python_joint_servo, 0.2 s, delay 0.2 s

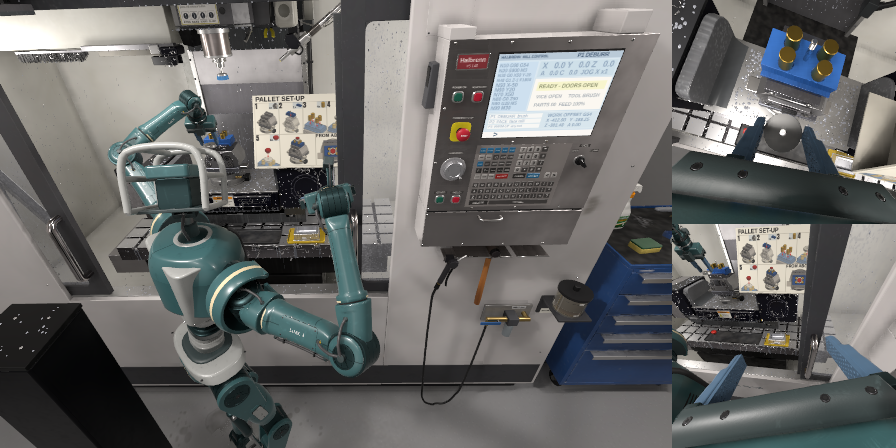R joints 104 77 -43 118 -53 72 -6, 334 -210 1453, 52 76 -39, 85 -50 17, 110. L joints 16 130 7 85 -71 97 47, 340 548 1412, 27 34 -90, 79 -61 1, 51. Torso joints 492. Base. Camera -171 -826 1886, 55 63 -55, 74 -67 -3
right.servo_j([1.820, 1.348, -0.743, 2.059, -0.931, 1.257, -0.098])
right.gripper.move(0.110)
left.servo_j([0.276, 2.265, 0.120, 1.486, -1.231, 1.695, 0.825])
left.gripper.move(0.051)
torso.move(0.492)
base.move(0.000, 0.000, 0.000)

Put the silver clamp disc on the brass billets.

left.servo_j([-0.071, 2.358, 0.265, 0.963, -1.160, 1.679, 0.457])
left.gripper.move(0.041)
